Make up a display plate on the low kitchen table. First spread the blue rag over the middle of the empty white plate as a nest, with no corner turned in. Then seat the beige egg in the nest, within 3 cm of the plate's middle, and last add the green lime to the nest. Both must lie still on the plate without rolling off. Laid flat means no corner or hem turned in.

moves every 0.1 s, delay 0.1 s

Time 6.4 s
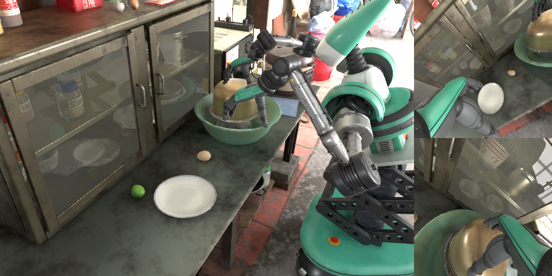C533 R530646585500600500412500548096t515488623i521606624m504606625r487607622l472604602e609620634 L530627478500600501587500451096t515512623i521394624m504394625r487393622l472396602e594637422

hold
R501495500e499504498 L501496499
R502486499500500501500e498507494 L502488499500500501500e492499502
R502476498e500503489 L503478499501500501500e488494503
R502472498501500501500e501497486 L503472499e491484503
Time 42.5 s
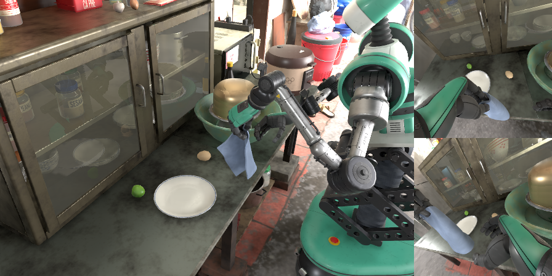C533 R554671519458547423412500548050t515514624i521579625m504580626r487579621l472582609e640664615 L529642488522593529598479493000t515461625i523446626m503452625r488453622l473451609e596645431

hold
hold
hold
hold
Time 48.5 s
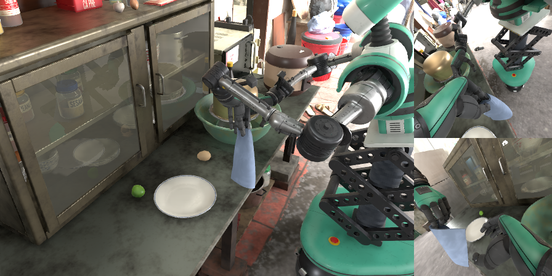C533 R541658525483543411402500518050t515514624i521579625m504580626r487580621l472582609e627642628 L529642486514595472450483415000t517461625i522446626m504453625r488453622l473451609e571619436

R494499493499498500500t500505501i500495500m500495500r500495500l500496500
R487498485499495500500l500491500
R481498478499493500500t500505500i500495500m500495500l500496500
R478498476500492500500t500505500i500495500m500494500r500496500l500496500
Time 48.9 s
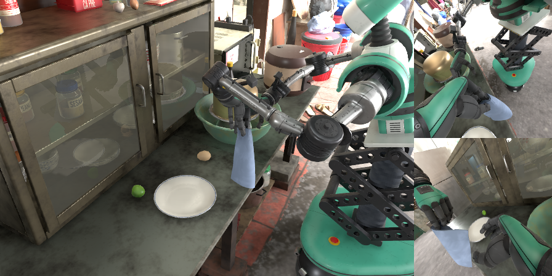C533 R537658521488542410401500514042t515518625i521575626m504575626r487575621l472576610e623640626 L529642486514595472450483415000t517461625i522446626m504453625r488453622l473451609e571619436

R481498474500492500500t500503499i500498499m500499499r500496500l500498500e471465477
R484498474499493501500t500507499i500496499m500498499e474464475
R490499475500494501500t500499500i500499500m500499500e481475476
R496501476500496500500t500504499i500497500m500497500e488489479
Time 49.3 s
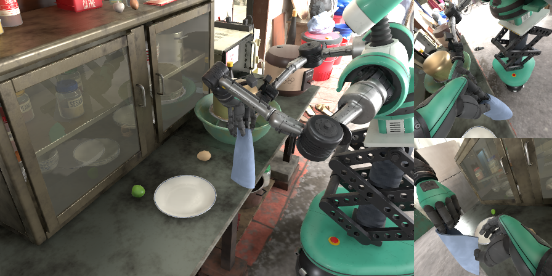C533 R530657509498540408400499502033t515524624i521571625m504572625r487571621l472574610e611626616 L529642486514595472450483415000t517461625i522446626m504453625r488453622l473451609e571618436

R500501479500497500500t500499501i500500501m500499501e493498483
R501501483t500504500i500499500m500500499e496502487
R501501490501499500500t500499500i500501500m499500500e498502493
R501500497t500499500m500499500
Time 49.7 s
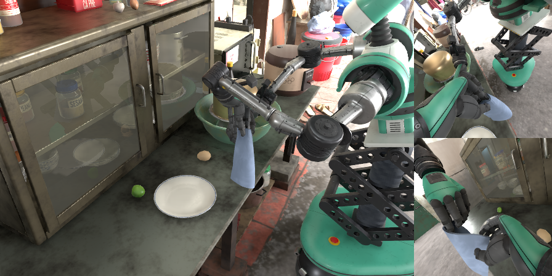C533 R530658501502540408400499498030t515525624i521570625m504571625r487571621l472573610e607622608 L529642486514595472450483415000t517461625i522446626m504453625r488453622l473451609e571618436

hold
hold
hold
hold
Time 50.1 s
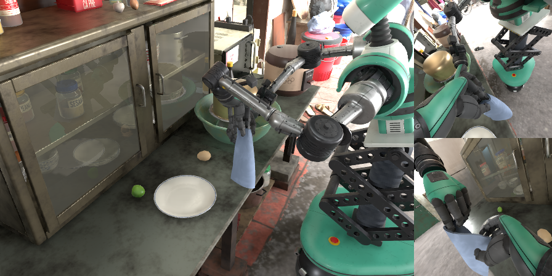C533 R530658501502541409400500497032t515523624i521571625m504570625r487571621l472573610e607623607 L529642486514595472450483415000t517461625i522446626m504453625r488453622l473451609e571618436

Rt500504500i500497500m500496500r500496500l500496500
Rt500505500i500496500m500495500
Ri500496500m500495500r500496500l500495500
Rt500504500i500496500m500495500r500496500l500494500
Rt500504500i500496500m500495500r500496500l500494500
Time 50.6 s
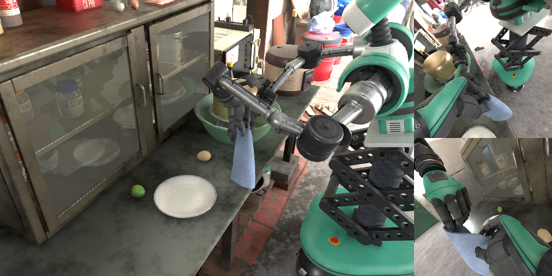C533 R530658501502541409400500497023t515528624i521567625m504565625r487567621l472569610e607623607 L529642486514595472450483415000t517461625i522446626m504453625r488453622l473451609e571618436

Rt500504500i500496500m500495500r500496500l500494500
Rt500504500i500496500m500495500r500496500l501494500
Rt500504500i500496500m500495500r500496500l501494500
Rt500504500i500496500m500495500r500496500l500494500
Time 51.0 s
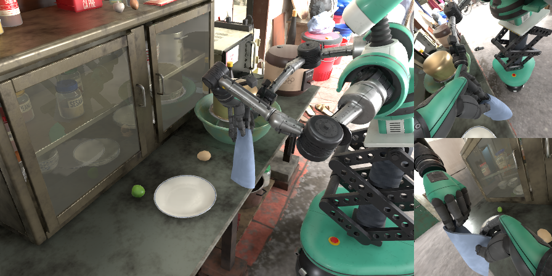C533 R530658501502541409400500497013t515533624i521562625m504559625r487562621l472561610e607623607 L529642486514595472450483415000t517461625i522446626m504453625r488453622l473451609e571618436

Rt500504500i500496500m500495500r500496500l500494500
Rt500504500i500496500m500495500r500496500l500494500
Rt500504500i500495500m500495500r500496500l500494500
Rt500505500i500495500m500494500r500496500l500494499
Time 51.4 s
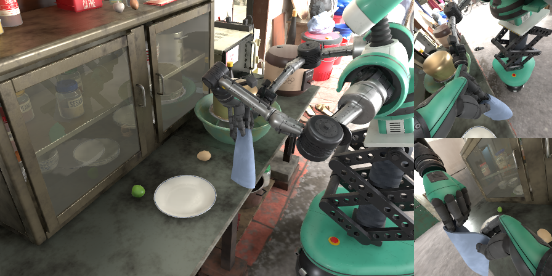C533 R530658501502541409400500497003t515537624i521557625m504553626r487557621l472554610e607623607 L529642486514595472450483415000t517461625i522446626m504453625r488453622l473451609e571618436

Rt500505500i500495500m500494500r500495500
Rt500506500i500494500m500495499r500495500
Ri500494499r500495500
Rt499504498i500492498r500495500
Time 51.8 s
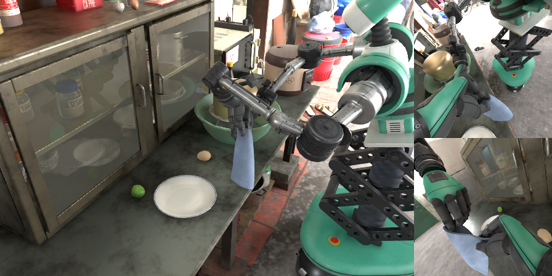C533 R530658501502541409400500497000t516537626i521554627m504550627r487551621l472549609e607623607 L529642486514595472450483415000t517461625i522446626m504453625r488453622l473451609e571618436

Rt500511497i499494498m500495498
Rt500516494i499492497m501494497
Rt501522493i499490496m501494497
hold
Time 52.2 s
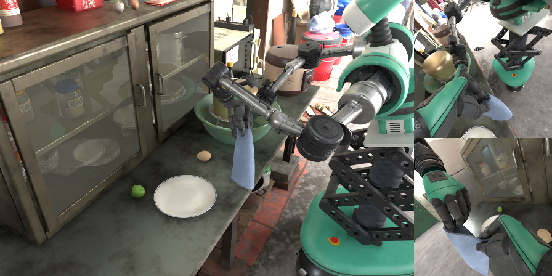C533 R530658501502541409400500497000t515536626i521551626m504548626r487547621l472549609e607623607 L529642486514595472450483415000t517461625i522446626m504453625r488453622l473451609e571618436

hold
Rt501523493
hold
hold
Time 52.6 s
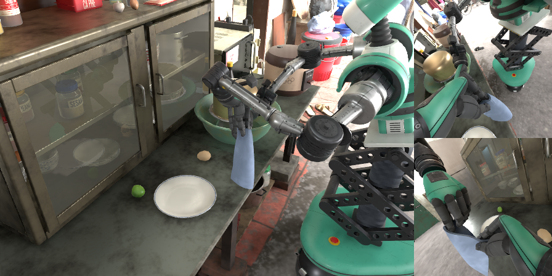C533 R530658501502541409400500497000t516537626i522551626m504548627r487547621l472549609e607623607 L529642486514595472450483415000t517461625i522446626m504453625r488453622l473451609e571618436

hold
hold
hold
hold
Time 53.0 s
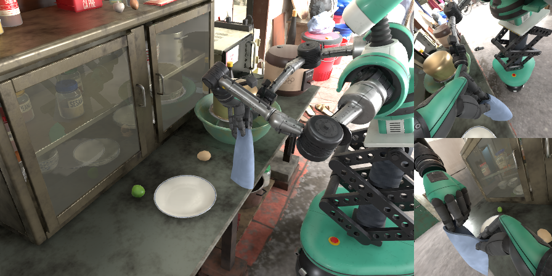C533 R530658501502541409400500497000t516537626i522551626m504549627r487547621l472549609e607623607 L529642486514595472450483415000t517461625i522446626m504453625r488453622l473451609e571618436

hold
R505499496501501499500 L501501496500493500500
R508498494503503499500 L502503491501486500500
R509497493505504500500 L503504489502484500500
R508497494505504500500 L504504489502483501500
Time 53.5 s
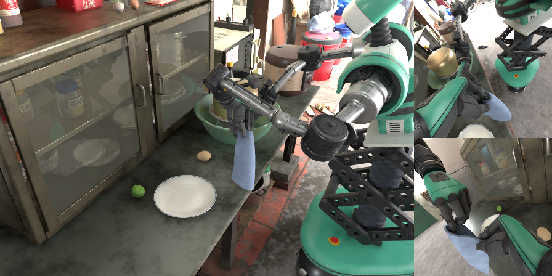C533 R531658500501543410400501499000t516537626i522551626m504549627r487547621l472549609e608628608 L529643484517595474459483410000t517461625i522446626m504453625r488453622l473451609e575615433

R508498494504503499500 L503504489501483501500
R509497494504503499500 L503504489501483501500
R509497493504504500500 L503504490502483500500
R509497493505504500500 L503503489502483500500
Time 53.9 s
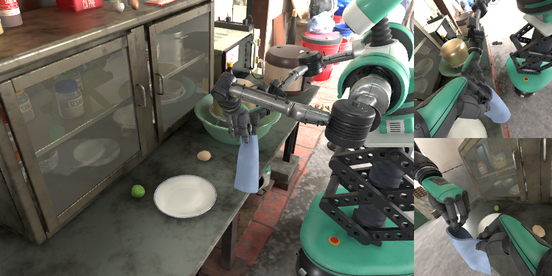C533 R535657497497549413400501505000t516537626i522551626m504549627r487547621l472549609e610633607 L531645480522596481483485403000t517461625i522446626m503453625r488453622l473451609e585599426

R509498493505503499500 L503504489502483501500
R509498494505503499500 L503504489502483501500
R509498494504504499500 L503504489502483501500
R509497493504504500500 L503504489502483501500
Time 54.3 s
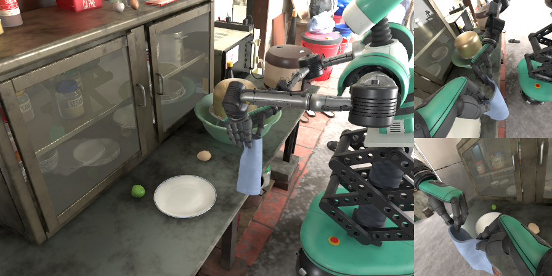C533 R538657495493555417401502510000t516537626i522551626m504549627r487547621l472549609e610635605 L532647476525596490508487401000t517461625i522446626m503452625r488453622l473451609e594587424

R508498493505503500500 L504504489501483500500
R509498494505503499500 L504504489501483500500
R509498494505504499500 L503504489502483501500
R509497493505504500500 L504504489502483501500
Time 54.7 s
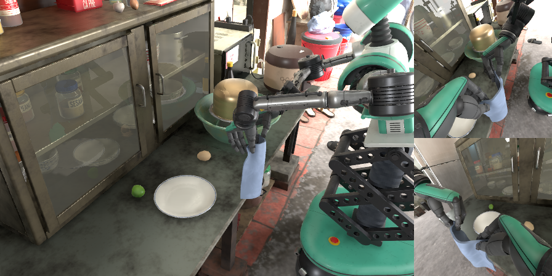C533 R542656492489561422401502515000t515537626i522551626m504549627r487547621l472549609e609635602 L533649471527596499534490406000t516461625i522446626m503452625r488453622l473451609e602580423

R509498493505503500500 L504504489501483500500e520497496
R509498494504503499500 L504504490501483500500e519499496
R508498494504503499500 L504505490501483500500e519498497
R509498493505504499500 L504505489501483500500e520500497
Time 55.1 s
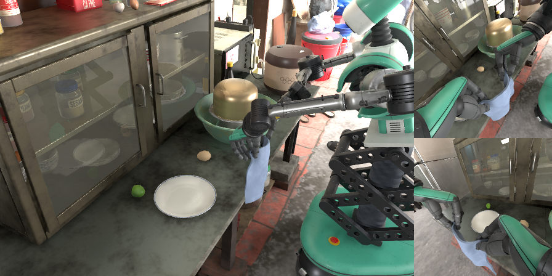C533 R545656490485566427402501521000t515537626i522551626m504549627r487547621l472549609e608634598 L535651467525596508557492418000t516461625i522446626m503452625r488453622l473451609e611578422

R509498493505504499500 L504504489501483501500e521502497
R509498493505503500500 L504504490502483501500e520501498
R508498494505503500500 L504504491502484500500e518499500
R507498495504503499500 L504503491501486500500e515499500
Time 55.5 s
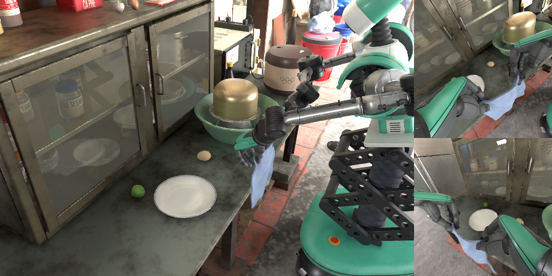C533 R549655487482571432403501526000t515537626i522551626m504549627r487547621l472549609e607632593 L536653463522596517576494435000t516461625i523446626m503452625r488453622l473451609e619578421

R504499498 L502502494500492500500
hold
hold
hold
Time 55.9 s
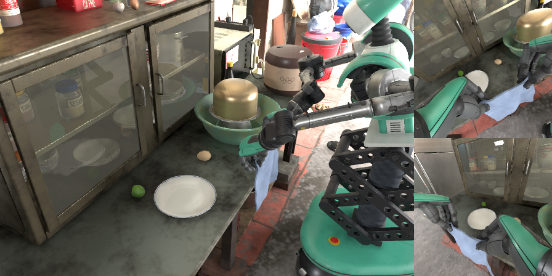C533 R551655486481574435404500529000t515537626i522551626m504549627r487547621l472549609e606631591 L537655461520596520584494446000t516461625i523446626m503452625r488453622l473451609e623578421

hold
hold
hold
hold
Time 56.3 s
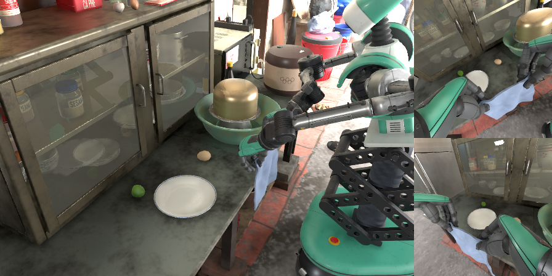C533 R551655486481574435404500529000t515537626i522551626m504549627r487547621l472549609e606631591 L537655461520596520584494446000t516461625i523446626m503452625r488453622l473451609e623578421

hold
hold
hold
hold
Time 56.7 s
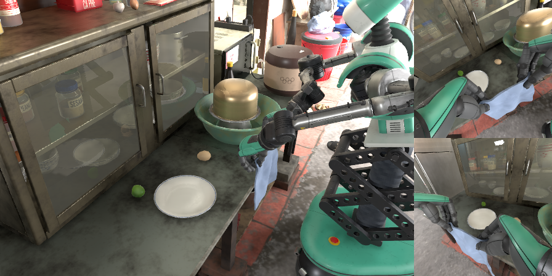C533 R551655486481574435404500529000t515537626i522551626m504549627r487547621l472549609e606631591 L537655461520596520584494446000t516461625i523446626m503452625r488453622l473451609e623578421

hold
hold
hold
hold
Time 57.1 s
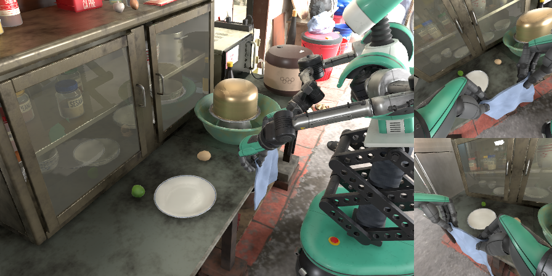C533 R551655486481574435404500529000t515537626i522551626m504549627r487547621l472549609e606631591 L537655461520596520584494446000t516461625i523446626m503452625r488453622l473451609e623578421

hold
hold
hold
R498509501501499501500 L499509502499499500500
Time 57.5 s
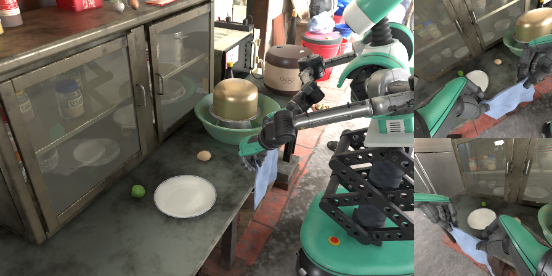C533 R551655486481574435404500529000t515537626i522551626m504549627r487547621l472549609e606631591 L537655461520596520584494446000t516461625i523446626m503452625r488453622l473451609e623578421

R495520502501498502500 L496520504
R489529506501497503500 L489530507498499498500
R483534509502497504500e508518505 L483535509496498497500
R476533513502497504500e509520503 L476533513495498497500
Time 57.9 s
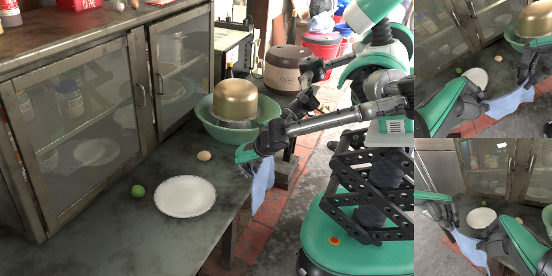C533 R547664488481574436403497525000t515537626i522551626m504549627r487547621l472549609e607634592 L534664463521596518584491447000t516461625i523446626m503452625r488453622l473451609e617579420

R473529515502497504500e507515503 L472529516495498497500
R472526516502498504500e508515500 L472527517495499497500
R472527515502498504500i498490496e507515497 L472527516495499497500
R473528515502498504500 L473526515495499497500
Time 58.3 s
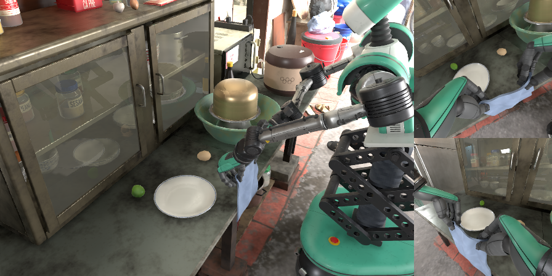C533 R536677494479575438403491521000t515537626i522551626m504549627r487547621l472549609e611641593 L522677469527596512585483450000t516461625i523446626m503452625r488453622l473451609e599585422

R475528514502498503500 L475526514495499497500
R479526512502499503500 L478522512495499497500
R482523510502499503500 L483519510496499498500
R485522508502499503500e506510488 L486517508496499498500
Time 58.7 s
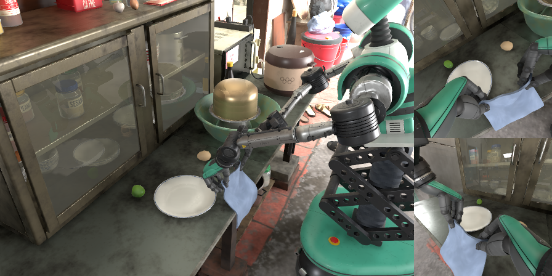C533 R526690499477576440403486518000t515537626i522551626m504549627r487547621l472549609e612645590 L512688474532595506584475452000t516461625i523446626m503452625r488453622l473451609e586599425

R487522507502500503500 L487517507496499498500
R489520506502500502500 L489515507497500499500
R491516505501500502500 L491511506498500499500
R495509503 L495506503498500500500
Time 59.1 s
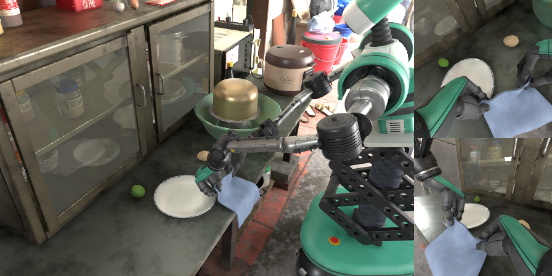C533 R520699502476577442403482516000t515537626i522551626m504549627r487547621l472549609e614648585 L507695477535594502584470454000t516461625i523446626m503452625r488453622l473451609e580612428

hold
hold
hold
R500500501501500500500
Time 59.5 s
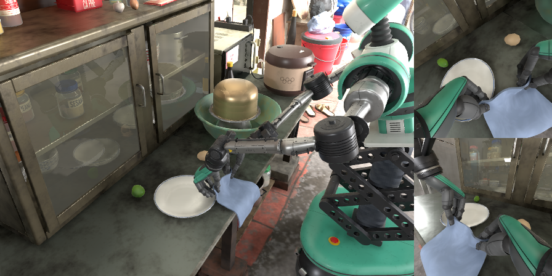C533 R519700503475577442403481517000t515537626i522551626m504549627r487547621l472549609e614648583 L506696478535594501584469454000t516461625i523446626m503452625r488453622l473451609e579614429

hold
R500499500
hold
hold
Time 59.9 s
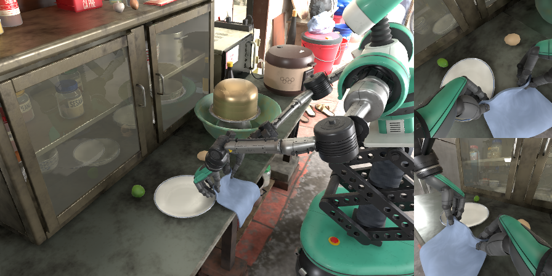C533 R519701503475578442403481516000t515537626i522551626m504549627r487547621l472549609e614648584 L506696478535594501584469454000t516461625i523446626m503452625r488453622l473451609e579614429

hold
hold
Rt501520493i498492497m500495497r500501500l500501501
Rt500509496i499501499m500504498r499509501l499508501
Rt500493498i499513501m500517499r499521502l499519501
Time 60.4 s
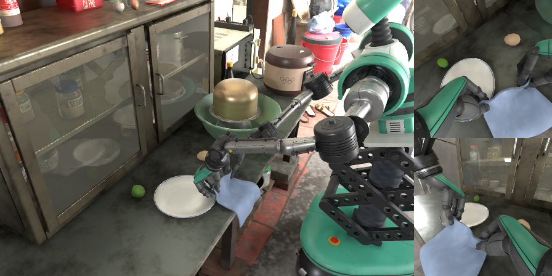C533 R519700503475578442403481516000t515537626i522551626m504549627r487547621l472549609e614648583 L506696478535594501584469454000t516461625i523446626m503452625r488453622l473451609e579614429

Rt500485498i500518499m500519499r500521500l500523500
Rt500483498i500520498m500516499r501513500l501514500
Rt500488500i500513499m500510500r501508499l501508499
Rt500496500i500505500l501503499
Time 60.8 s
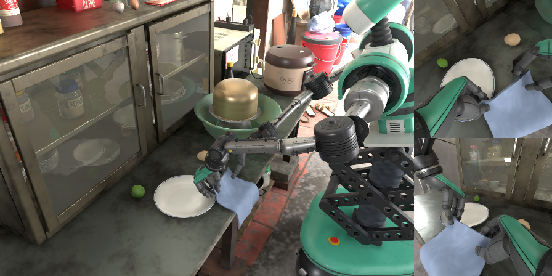C533 R519700503475578442403481516025t515526624i521567625m504566625r487568622l472571610e614648583 L506696478535594501584469454000t516461625i523446626m503452625r488453622l473451609e579614429

hold
hold
hold
R500498503501500500500
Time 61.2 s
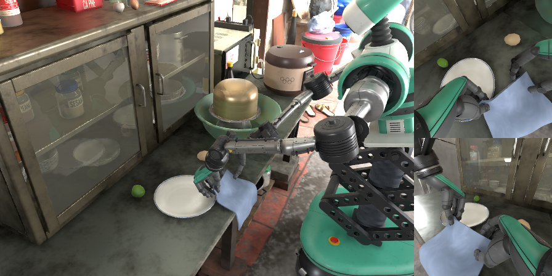C533 R519700503475578442403481516034t515522624i521572625m504571625r487572622l472573609e614648583 L506696478535594501584469454000t516461625i523446626m503452625r488453622l473451609e579614429

R499496509504501499500
R499492515506501499500
R502486517508501499500
R505482518509502498500
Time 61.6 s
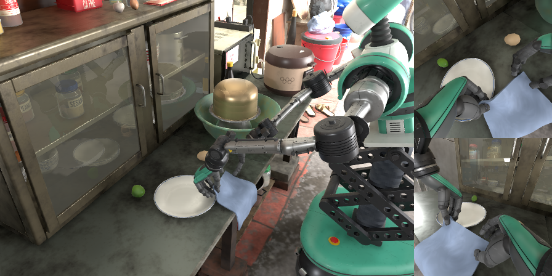C533 R519699507475581446403481516034t515522624i521572625m504571625r487572622l473573609e613646587 L506696478535594501584469454000t516461625i523446626m503452625r488453622l473451609e579614429

R509478518509502497500e493484523
R513474516508501496500e493481524
R518472512508501495500e495482521
R519473508507501496500e496485516
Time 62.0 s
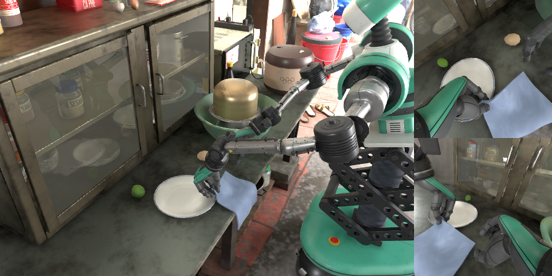C533 R522690515477588458403482517034t515522624i521572625m504572625r487572622l473574609e611641596 L506696478535594501584469454000t516461625i523446626m503452625r488453622l473451609e579614429

R516478505505501497500
R511485502504500497500
R505493501
hold
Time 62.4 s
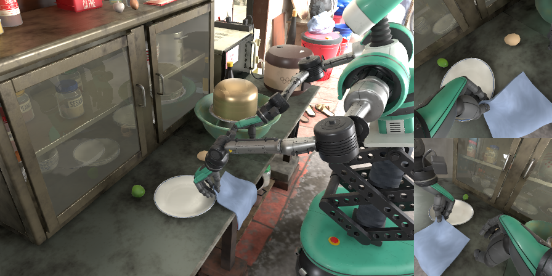C533 R529681518480592466403485517034t515522624i521572625m504572625r487572622l473574609e609636601 L506696478535594501584469454000t516461625i523446626m503452625r488453622l473451609e579614429

hold
hold
R506492503 L492499499499499500500
R512483507501501499500 L482499498499498501500
R518474512502501498500 L476499498498497502500
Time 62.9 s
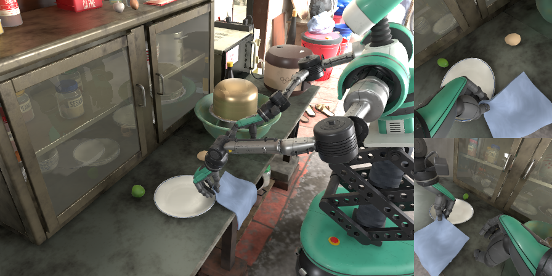C533 R530679518481592466402486516034t515522624i521572625m504572625r487572622l473574609e609635603 L505696477535594500584469455000t516461625i523446626m503452625r488453622l473451609e579615430

R522467515503501498500e501483520 L473500498498496502500
R525464517504501498500e501480521 L472500498498496503500
R526463518504501497500e502481520 L471499497497496503500
R526465520504501497500e503483520 L472500497497496503500
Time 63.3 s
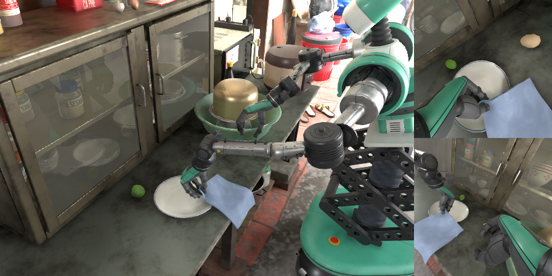C533 R539666524482594470402487518034t515522624i521572625m504572625r487572622l473574609e610629611 L493696476532595500587471460000t515461625i523446626m503452625r488453622l473451609e574623435

R525465522504501497500 L472500498497497503500
R525467524505502497500 L473500498498497504500
R525468527505502496500 L473499498498496504500
R523470528505502496500e508482519 L474499497498496505500
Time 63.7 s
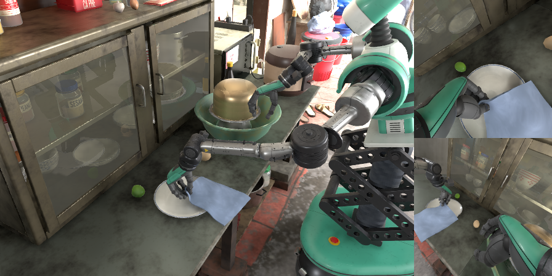C533 R550652534485596476402489519034t515522624i521572625m504572625r487572622l473574609e612622619 L481696475528596498590473466000t515461625i523446626m503452625r488453622l473451609e568629444

R521474528505502496500e508482518 L474500498498497505500
R517480523504501497500 L473500497497497505500
R511486516503501498500 L474500498497497504500
R505492508 L477499498498497504500
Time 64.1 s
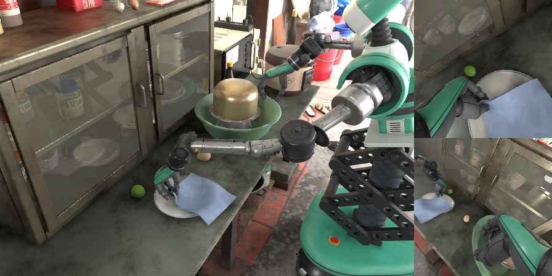C533 R559641546489598483403492521034t515522624i521572625m504572625r487572622l473574609e616616627 L469696474523597497593477471000t515461625i523446626m503452625r488453622l473451609e562631454

R502497502 L482500498498497503500
L490500498
hold
L500499500500500501500
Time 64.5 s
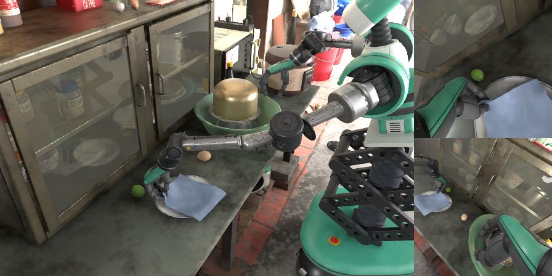C533 R560639548489598484403493522034t515522624i521572625m504572625r487572622l473574609e616615628 L461696473520598496595480476000t515461625i523446626m503452625r488453622l473451609e557630464

L500499500500500501500
hold
L500500500
hold
L497500502500501502500
